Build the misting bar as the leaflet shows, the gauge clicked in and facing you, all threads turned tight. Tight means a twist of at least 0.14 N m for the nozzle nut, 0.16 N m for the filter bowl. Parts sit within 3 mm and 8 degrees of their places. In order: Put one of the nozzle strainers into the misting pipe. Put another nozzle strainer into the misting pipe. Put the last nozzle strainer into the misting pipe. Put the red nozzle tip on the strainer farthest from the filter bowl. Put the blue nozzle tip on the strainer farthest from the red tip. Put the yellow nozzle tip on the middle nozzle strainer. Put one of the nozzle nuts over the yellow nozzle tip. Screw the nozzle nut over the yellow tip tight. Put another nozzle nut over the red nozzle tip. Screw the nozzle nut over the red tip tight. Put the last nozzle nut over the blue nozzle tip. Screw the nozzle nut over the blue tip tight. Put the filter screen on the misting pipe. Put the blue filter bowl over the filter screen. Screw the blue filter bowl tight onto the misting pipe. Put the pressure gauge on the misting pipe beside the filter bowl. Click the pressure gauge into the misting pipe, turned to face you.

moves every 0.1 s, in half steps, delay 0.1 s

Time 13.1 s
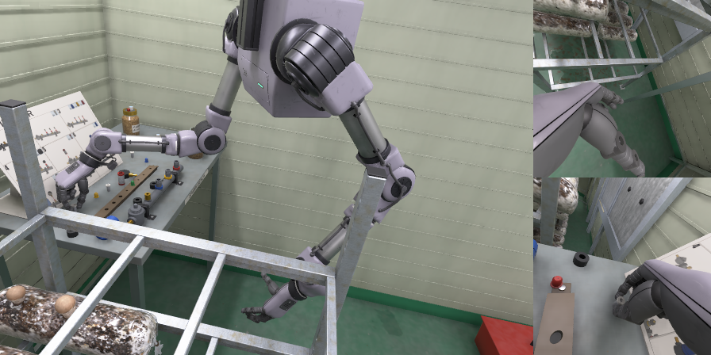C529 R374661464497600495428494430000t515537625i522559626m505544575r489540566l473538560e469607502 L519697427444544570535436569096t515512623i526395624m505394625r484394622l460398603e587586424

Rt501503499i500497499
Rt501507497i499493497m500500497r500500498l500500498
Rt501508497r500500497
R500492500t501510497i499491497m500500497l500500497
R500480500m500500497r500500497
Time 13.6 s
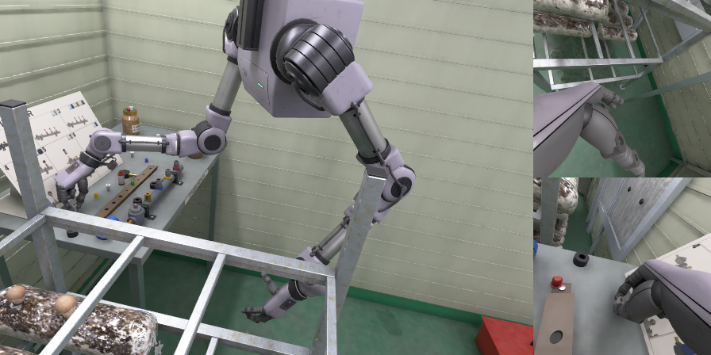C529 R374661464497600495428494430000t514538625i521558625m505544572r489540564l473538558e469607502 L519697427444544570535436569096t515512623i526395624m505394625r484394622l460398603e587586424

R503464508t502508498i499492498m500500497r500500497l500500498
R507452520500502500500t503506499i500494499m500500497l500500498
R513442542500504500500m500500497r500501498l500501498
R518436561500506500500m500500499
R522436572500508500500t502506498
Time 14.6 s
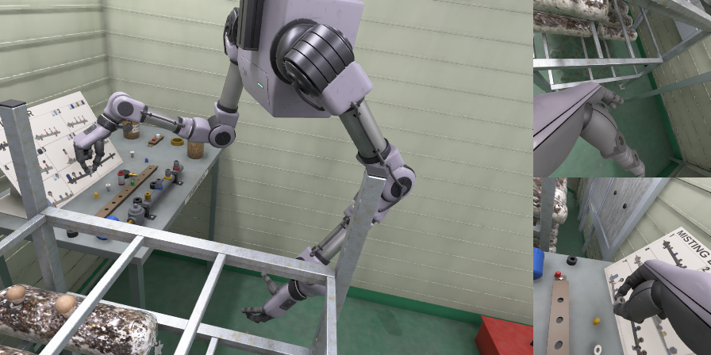C529 R380637485496600495423494436000t514538625i521558626m505544567r488542559l473538554e476609521 L519697427444544570535436568096t515512623i526395624m505394625r484394622l460398603e587586424

R499498502t502506498m500501500
Rm500499501r500499501l500500501
hold
Rm500499501l500499501 B497501500
B487503500
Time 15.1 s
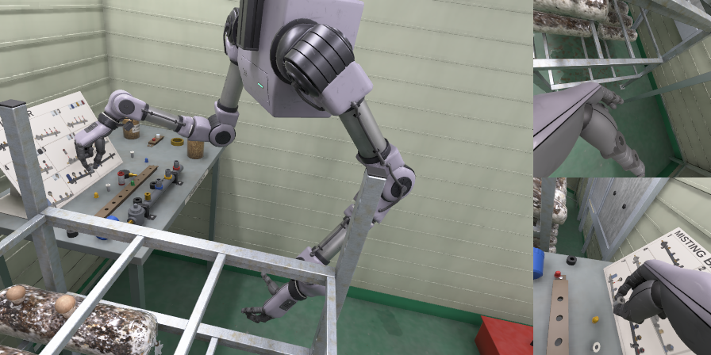C529 R380636485496600495423494436000t514538624i521558626m505544567r488541560l473539554e476608523 L519697427444544570535436569096t515512623i526395624m505394625r484394622l460398603e587586424

B472505500
B457508500
B447511500
B441512501
B441512501
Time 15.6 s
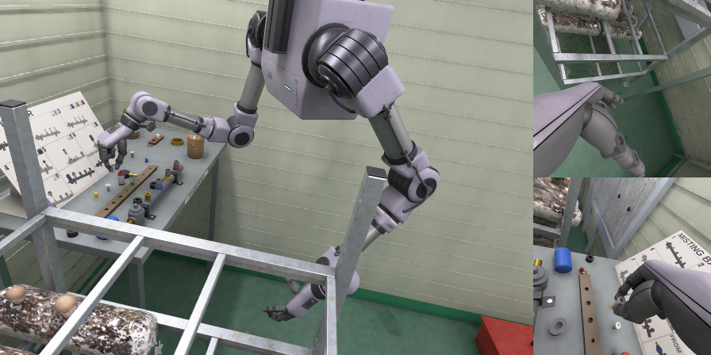C529 R399636488496600495423494436000t514538624i521558626m505544567r488541560l473538554e492608525 L539697430444544570534436568096t515512623i526395624m505394625r484394622l460398603e603586426

B442511501
B450510500
B461508500
B475505500
B489502500
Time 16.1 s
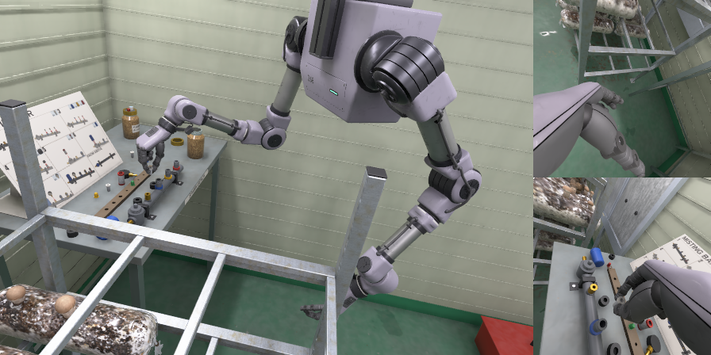C529 R426636492496600495424494436000t515538624i521558626m505544567r488541560l473538554e519608529 L565697434444544570534436569096t515512623i526395624m505394625r484394622l460398603e630586431

hold
hold
hold
R502502501
hold
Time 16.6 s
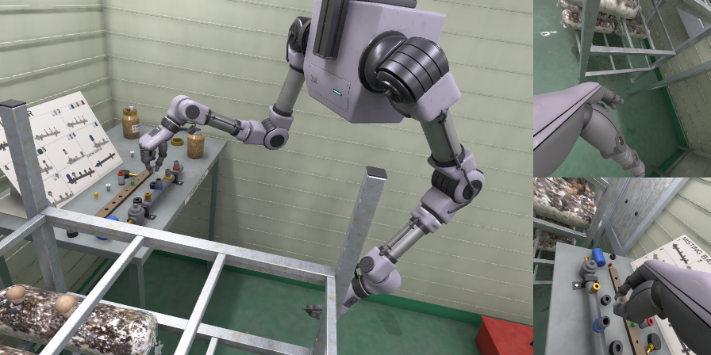C529 R426636492496600495424494436000t515538624i521558626m505544567r488541560l473538554e522608530 L566697434444544570534436569096t515512623i526395624m505394625r484394622l460398603e633586431

hold
R508504512
R514508523500502500500
R515520521
R507528509
R503520503
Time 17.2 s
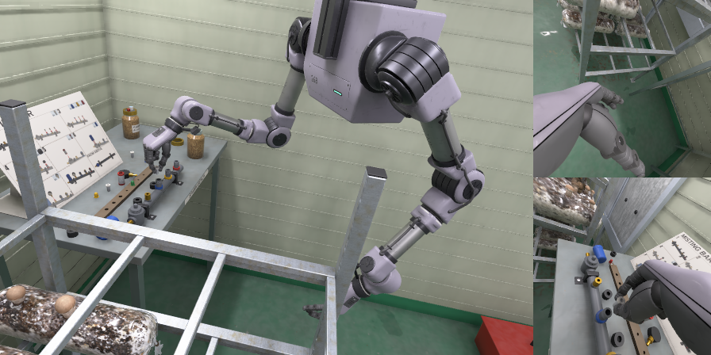C529 R429638496496600495423494437000t514538624i521558626m505544567r488541560l473538554e525608534 L566697435444544570534436569096t515512623i526395624m505394625r484394622l460398603e633586431

R500508500
R500500500
hold
hold
hold
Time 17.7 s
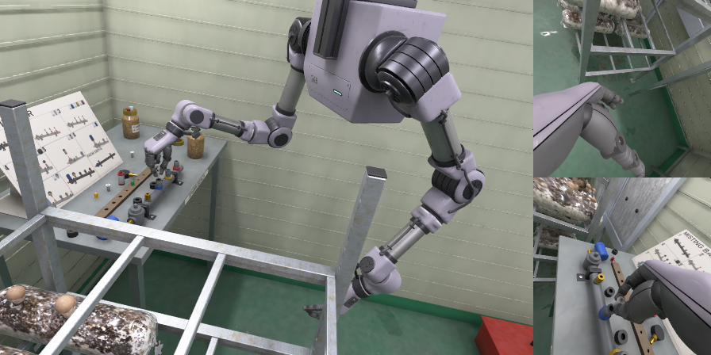C529 R429641496496600495423494437000t515538624i521558626m505544567r488541560l473538554e526608534 L566697434444544570534436569096t515512623i526395624m505394625r484394622l460398603e633586431

hold
R500502500
R502506501
R502508501
R502508501
R502506501
R502506501
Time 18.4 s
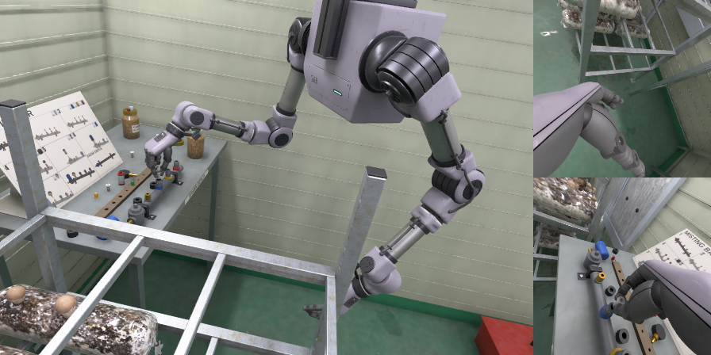C529 R429642496496600495423494437000t515538624i521558626m505544567r488541560l473538554e526608534 L566697434444544570534436569096t515512623i526395624m505394625r484394622l460398603e633586431

R500506500
hold
R500502500
R499502502
R500504500
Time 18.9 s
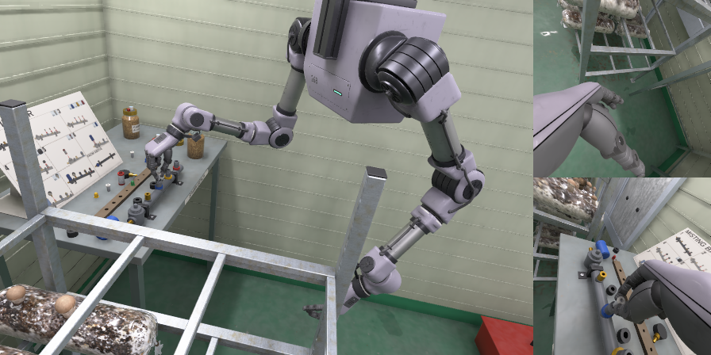C529 R429643496496600495423494437000t515538624i521558626m505544567r488541560l473538554e526608534 L566697434444544570534436569096t515512623i526395624m505394625r484394622l460398603e633586431

R500502500
hold
R500500500
R500502500
R500504500
R500506500
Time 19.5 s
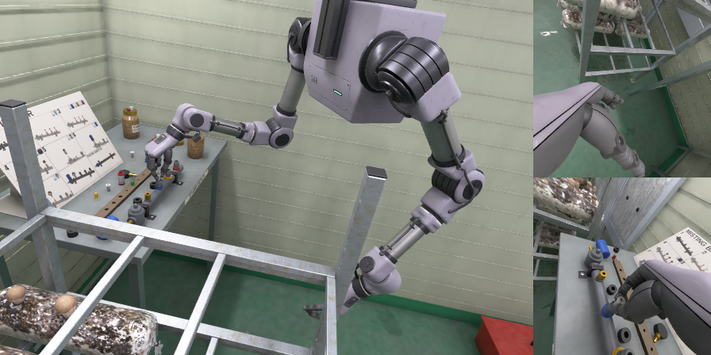C529 R429644496496600495423494437000t515538624i521558626m505544567r488541560l473538554e526608534 L566697434444544570534436569096t515512623i526395624m505394625r484394622l460398603e633586431

hold
R500504500
hold
hold
hold
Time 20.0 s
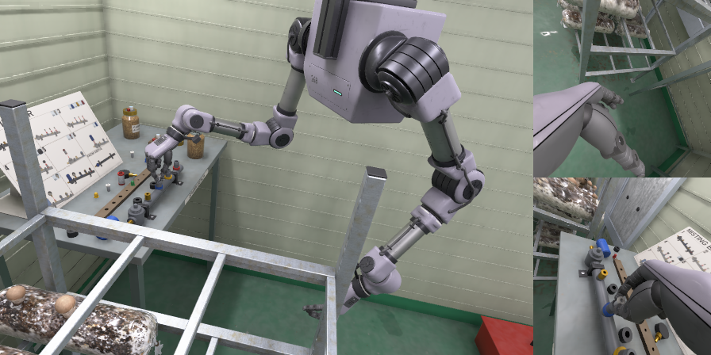C529 R429645496496600495423494437000t514538624i521558626m505544567r488541560l473538554e527608534 L566697434444544570534436569096t515512623i526395624m505394625r484394622l460398603e633586431

Rt501503499i500497499
Rt500499500i500499500
Ri500501500
hold
Rt500499500i500501500
Ri500502500
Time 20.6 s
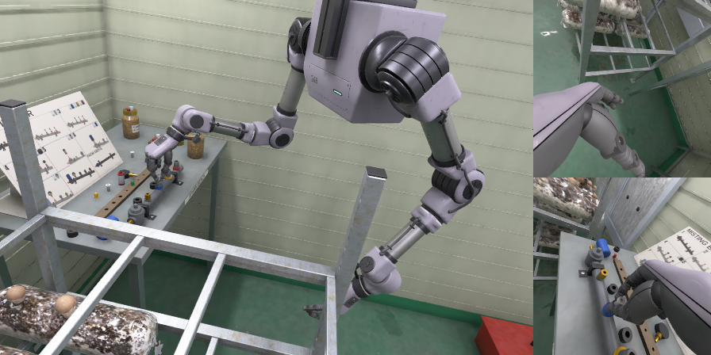C529 R429645496496600495423494437000t514536625i522559626m505544567r488541560l473538554e527608534 L566697434444544570534436569096t515512623i526395624m505394625r484394622l460398603e633586431

Rt500494500i500505500
R500496500t501491500i501507500m500500503r500499503l500499502
R500484500t501489500i501509500m500500505r500499504l500499504
R496472500500502500500i501506500m500500505r500499505
R470478500500508500500m500500504l500500503
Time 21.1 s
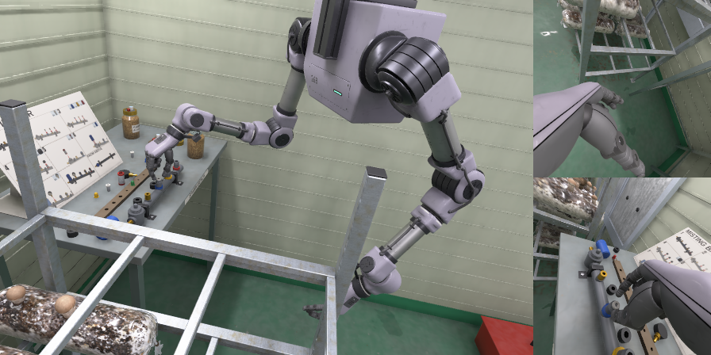C529 R429643496496600495423494437014t515527625i522568626m505543571r489540563l473537557e526608534 L566697434444544570534436569096t515512623i526395624m505394625r484394622l460398603e633586431

R436494502500514500500r500500502
R406510502500520500500
R391522503500526500500
R386530503500528500500
R386530503500526500500
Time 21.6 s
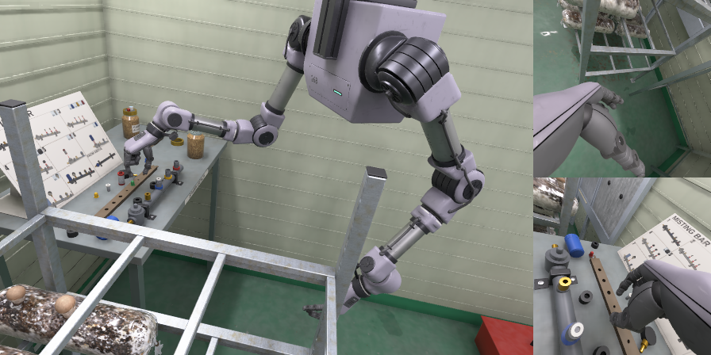C529 R409644497496600495414494450018t515524625i522570626m505543574r489540566l473538559e512606528 L566697434444544570534436569096t515512623i526395624m505394625r484394622l460398603e633586431

R388530504500526500500
R404528502502524501500
R437532500501516503500
R472532499
R495526502i500499500
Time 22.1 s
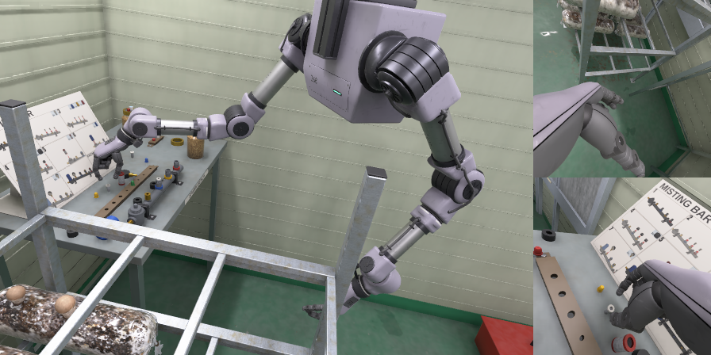C529 R386652498496600496406495467018t515524625i522570626m505543574r489540566l473538559e491597518 L566697434443544570534436569096t515512623i526395624m505394625r484394622l460398603e633586431

hold
hold
hold
hold
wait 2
R501514498500502500500
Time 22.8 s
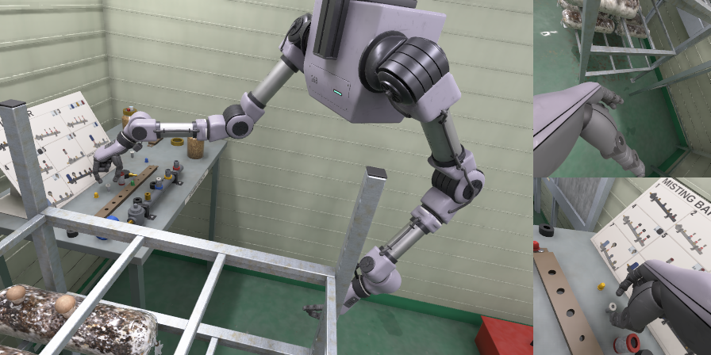C529 R386654498495600496406494467017t515524625i522569626m505543574r489540566l473538559e490597517 L566697434444544570534436569096t515512623i526395624m505394625r484394622l460398603e633586431

R499528497
R501534498
R500530500
R500520500
hold
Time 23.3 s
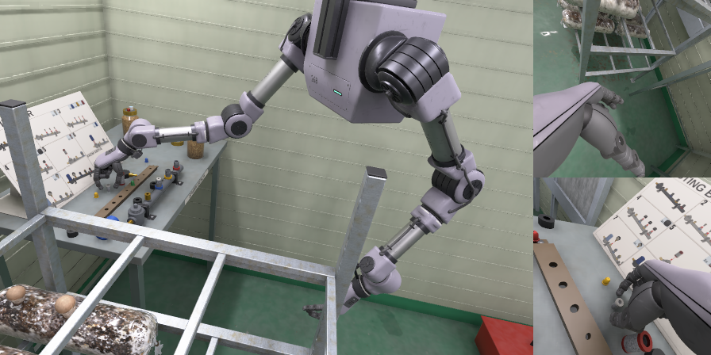C529 R386661498495600496406494468017t515524625i522569626m505543574r489540566l473538559e489596516 L566697434444544570534436569096t515512623i526395624m505394625r484394622l460398603e633586431

hold
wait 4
Rt500504500i500495500
Rt500506500i499494500
Rt500506500i499493500
Rt500506500i499493500
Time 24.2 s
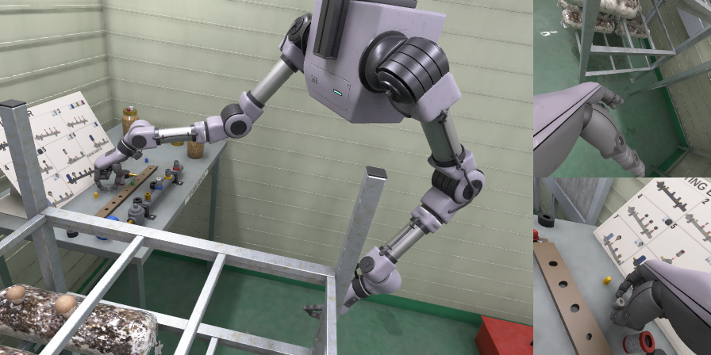C529 R386661498495600496406494468011t515528625i522564626m505543574r489540566l473538559e489596515 L566697434444544570534436569096t515512623i526395624m505394625r484394622l460398603e633586431

Rt500505500i499493500
Rt500505500i499493500
Rt500505499i499493499
Rt500505500i499493499
Rt500504499i499495498
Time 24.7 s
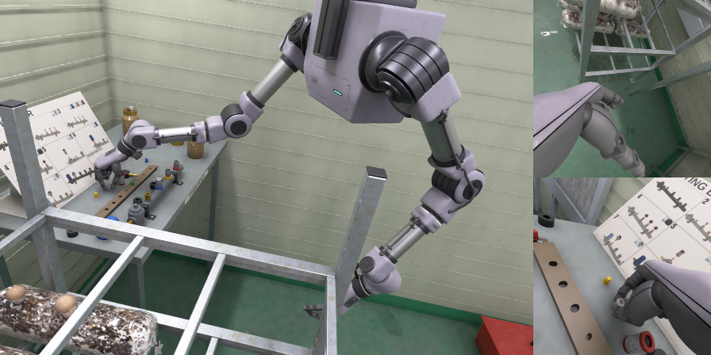C529 R386661498495600496406494468000t515534625i521555626m505543574r489540566l473538559e489596515 L566697434444544570534436569096t515512623i526395624m505394625r484394622l460398603e633586431

Rt501508497i499491496m500500498r500500498l500500498
R500492500m500500497r500500497
R500478500t502510497i499491497m500500497l500500497
R511466505t502509498m500500497r500500497
R532460511500498500500
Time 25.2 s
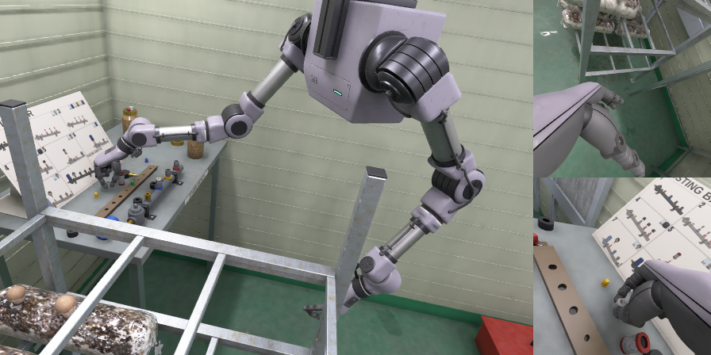C529 R386658497495600496406494468000t514535624i521554626m505543571r489540563l473538557e489596516 L566697434444544570534436569096t515512623i526395624m505394625r484394622l460398603e633586431

R560460523501496498500m500500497r500500497l500500498
R582462532501496498500
R595462537500494500500t503509498m500500497r500501497l500500498
R601464537498494499500
R601462537499494497500m500500497l500501498
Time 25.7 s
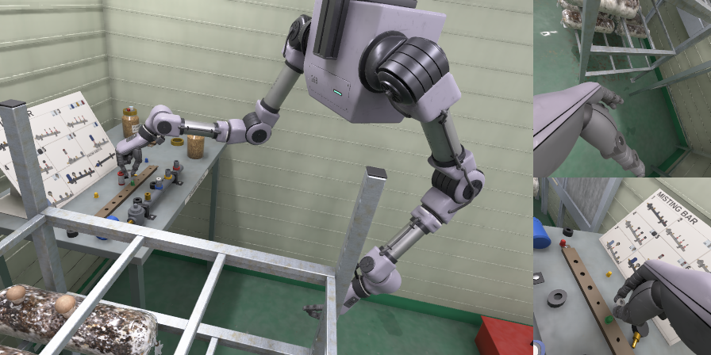C529 R404648504495600497407494464000t514535625i521554626m505543567r489541559l473538554e506604527 L566697434444544570534436569096t515512623i526395624m505394625r484394622l460398603e633586431

R600462537499494497500m500501498r500501499
R598462536500494500500
R590468535500494500500
R567484526
R536510513499498497500
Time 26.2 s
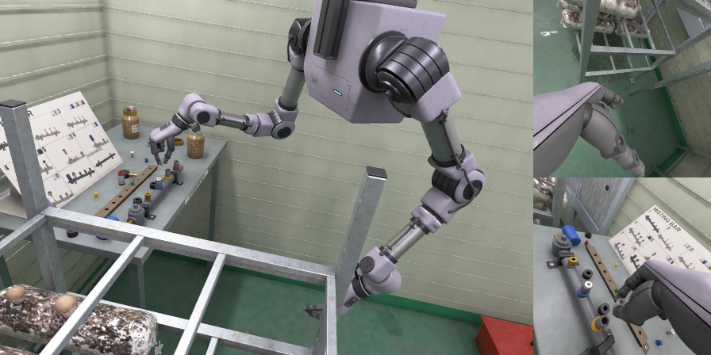C529 R429638514495600497409494460000t514535625i521554626m505544565r488542557l473539552e528605548 L566697434444544570534436569096t515512623i526395624m505394625r484394622l460398603e633586431

R514520503
hold
R501504503
hold
hold
hold
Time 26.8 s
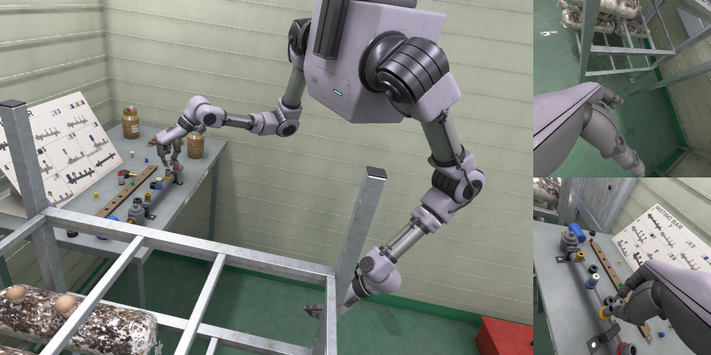C529 R432641515496600496409494460000t514535625i521554626m505544565r488542557l473539552e533604552 L566697434444544570534436569096t515512623i526395624m505394625r484394622l460398603e633586431

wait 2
R500502500
R500504500
R498508499
R497508501
R498508499
R500506500
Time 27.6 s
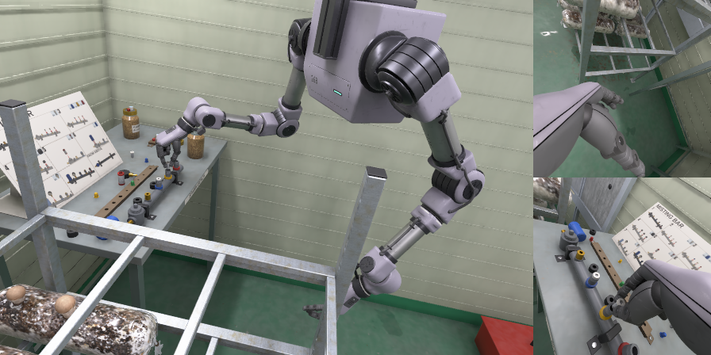C529 R432642515496600496409494460000t514535625i521554626m505544565r488542557l473539552e533604552 L566697434444544570534436569096t515512623i526395624m505394625r484394622l460398603e633586431

R500506500
hold
R500504500
hold
R500502500
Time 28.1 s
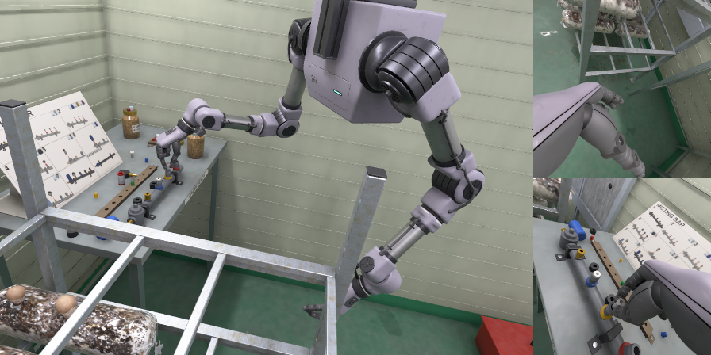C529 R432644515496600496409494460000t514535625i521554626m505544565r488542557l473539552e533604551 L566697434444544570534436569096t515512623i526395624m505394625r484394622l460398603e633586431

R500502500
hold
hold
R500502500
R500504500
R500504500
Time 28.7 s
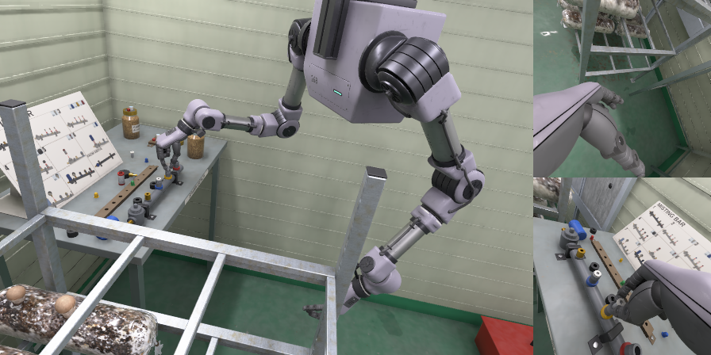C529 R432644515496600496409494460000t514535625i521554626m505544565r488542557l473539552e533604551 L566697434444544570534436569096t515512623i526395624m505394625r484394622l460398603e633586431

R500504500
hold
hold
Rt504509497r500501500l500501500
hold
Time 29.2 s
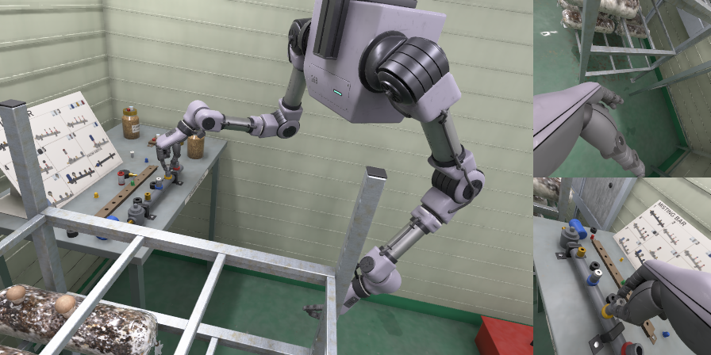C529 R432645515496600496409494460000t514535625i521554626m505544565r488542557l473539552e533604551 L566697434444544570534436569096t515512623i526395624m505394625r484394622l460398603e633586431

hold
Rt501505499i500495498
Rt499500500i500499500r500499500l500499500
Ri500501500
Rt499499500
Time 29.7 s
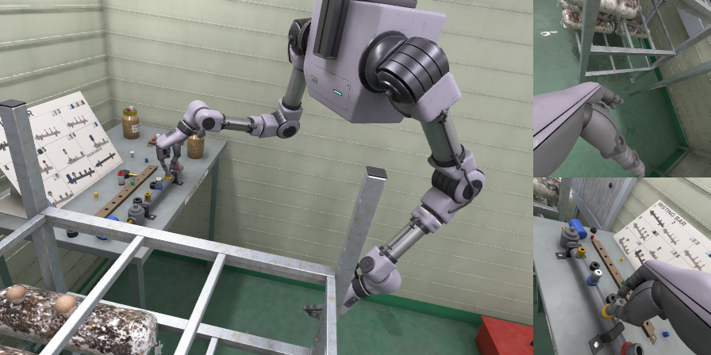C529 R432645515496600496409494460001t515534625i521555626m505544565r488542557l472539552e533604551 L566697434444544570534436569096t515512623i526395624m505394625r484394622l460398603e633586431

Rt500499500i500501500
hold
Rt500495500i500505500
R500498500t500493499i501509499m500499505r500499504l500499503
R500484500t500491499i501511499m500499507r500499505l500499505
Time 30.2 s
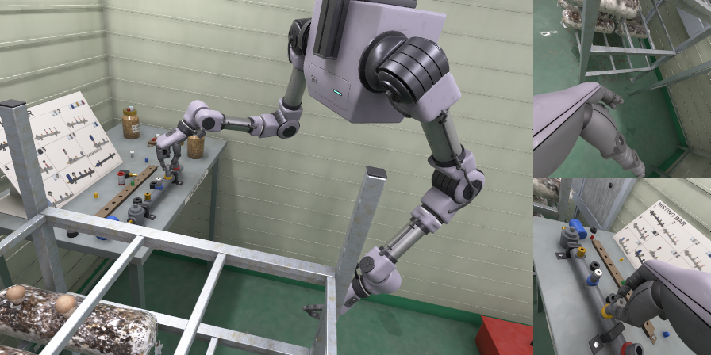C529 R432645515496600496409494460004t515532625i521557627m505544565r488542557l473539552e533604551 L566697434444544570534436569096t515512623i526395624m505394625r484394622l460398603e633586431

R497470503t500493500i501509500m500499507r500499506
R477474523500508500500t500496500m500500505r500499505l500500504
R455488546500516500500t500499500i500502500
R433504568500522500500r500500502l500500502
R422514580500528500500m500500501
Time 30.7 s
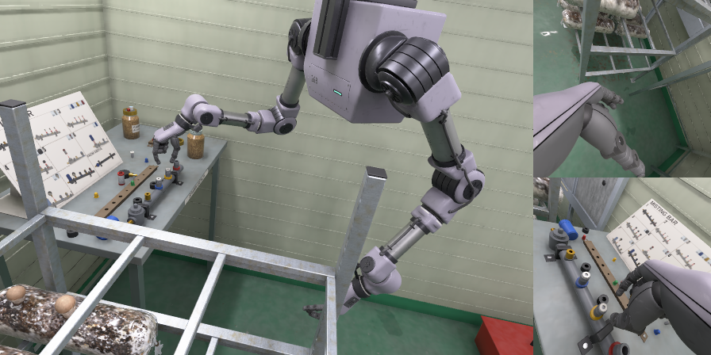C529 R427640519496600496407494465018t515523624i522569626m505543573r489540565l473538559e529602555 L566697434444544570534436569096t515512623i526395624m505394625r484394622l460398603e633586431

R417518585500530500500
R417520585502530501500
R417520585501530503500
R416522589501530503500
R416520589502530501500
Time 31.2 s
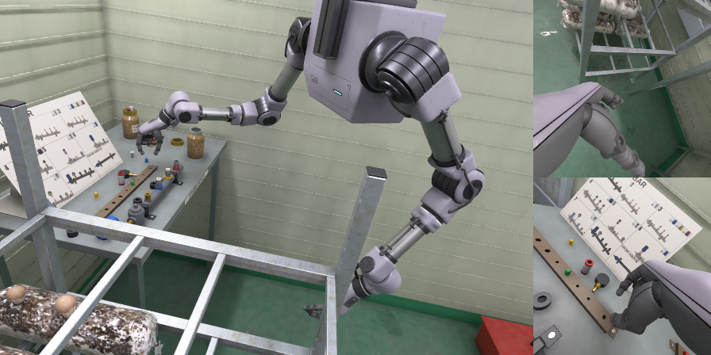C529 R406645541495600497401495490018t515523624i522569626m505543574r489540566l473538559e513597559 L566697434444544570534436569096t515512623i526395624m505394625r484394622l460398603e633586431

R417520585502530501500
R420518579502530501500
R430520571502526501500
R455526546502516501500
R479532519502508501500
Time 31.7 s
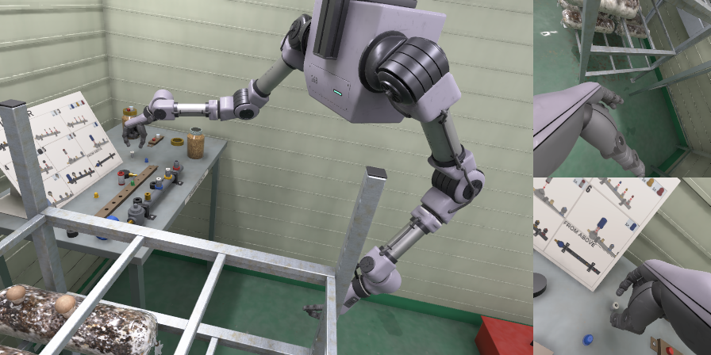C529 R386650563495600498401495515018t515523624i522569626m505543574r489540566l473538559e493591551 L566697434444544570534436569096t515512623i526395624m505394625r484394622l460398603e633586431

R496526505
hold
R500502500
hold
hold
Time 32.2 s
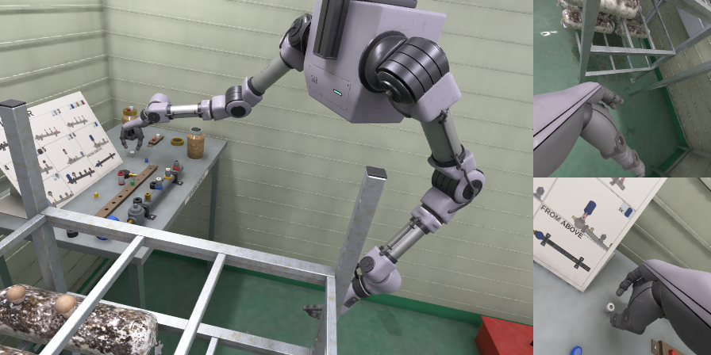C529 R383654566494600499402495519018t515523624i522569626m505543574r489540566l473538559e488589548 L566697435444544570534436569096t515512623i526395624m505394625r484394622l460398603e633586431

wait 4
R498500499
hold
hold
hold
R501514498
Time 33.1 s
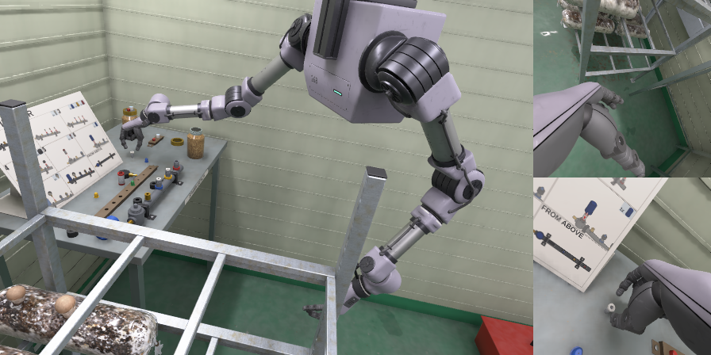C529 R383654565494600499402495518018t515523624i522569626m505543574r489540566l473538559e488589547 L566697434444544570534436569096t515512623i526395624m505394625r484394622l460398603e633586431

R500528496501500503500
R500534496
R501530498
R500518500
hold
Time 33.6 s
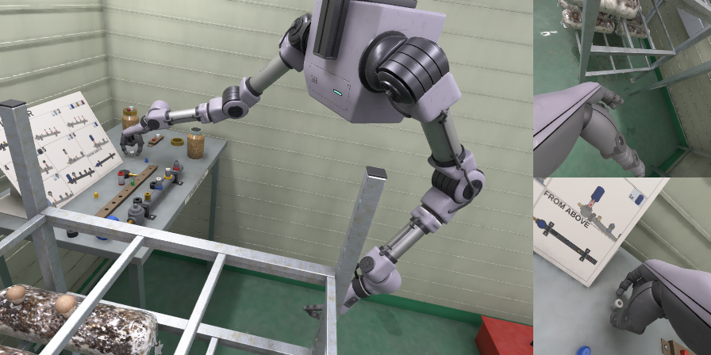C529 R383661565493600500402494518018t515523624i522569626m505543574r489540566l473538559e485589544 L566697434444544570534436569096t515512623i526395624m505394625r484394622l460398603e633586431

hold
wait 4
Rt501503500i500496500
Rt500504500i499494500
Rt500504500
Rt500504501i499494500
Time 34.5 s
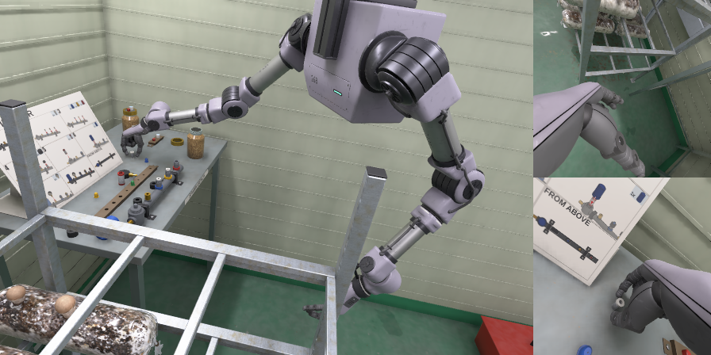C529 R383661565493600500402493518013t515526624i522565626m505543574r489540566l473538559e485589544 L566697434444544570534436569096t515512623i526395624m505394625r484394622l460398603e633586431

Rt500504501i499494500
Rt500504500i499494500
Rt500506500i499494500
Rt500506500i499494500
Rt500506500i499493500
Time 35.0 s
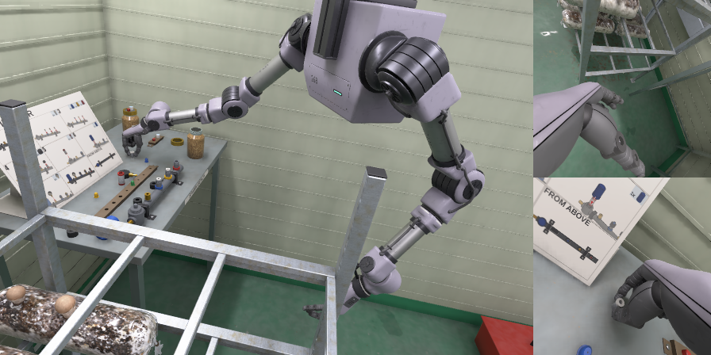C529 R383661565493600500402493518003t515532625i521556626m505543574r489540566l473538559e485589544 L566697434444544570534436569096t515512623i526395624m505394625r484394622l460398603e633586431

Rt500502499i499496499
Rt501506498i499493497m500500499r500500499l500500499
Rt502509497i500492496m500500497r500500497l500500497
R500492500t502511497i499495497
R500474500i500496497m500500497r500500497
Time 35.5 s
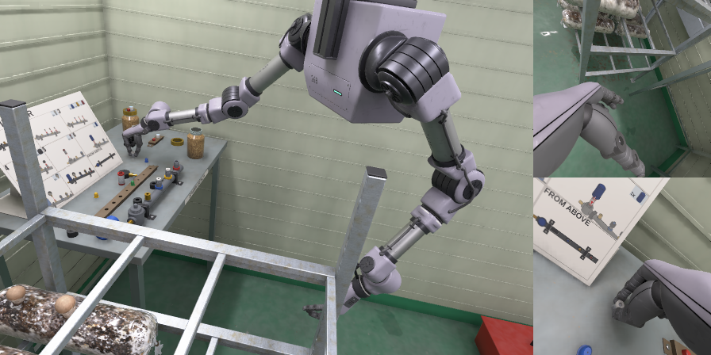C529 R383661565493600500402493518001t514532625i521551626m505543572r489540564l473538558e485589544 L566697434444544570534436569096t515512623i526395624m505394625r484394622l460398603e633586431

R515460491500496500500m500500497r500500497l500500498
R543458474500492500500
R574462457500486500500t503508498i500493497m500500497r500500497l500500498
R595464444498482499500
R606464438498480499500m500500497r500501498l500501498
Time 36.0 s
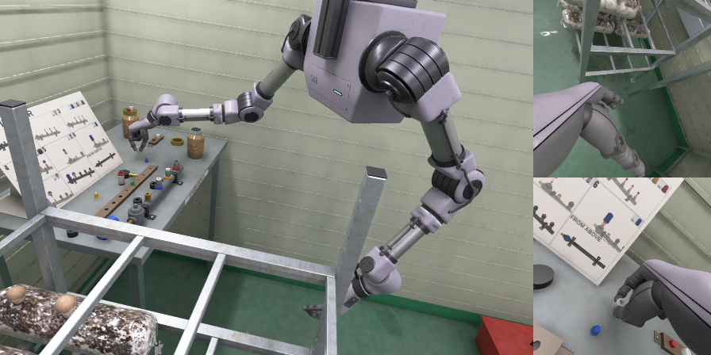C529 R393651558493600500401493512000t514535624i521555626m505543568r489540560l473538555e499594553 L566697434444544570534436569096t515512623i526395624m505394625r484394622l460398603e633586431

R606466438499480497500
R607466436499478497500
R607464436498478499500i499491497m500501498r500501499l500501499
R606466438498480499500
R598468441499480497500
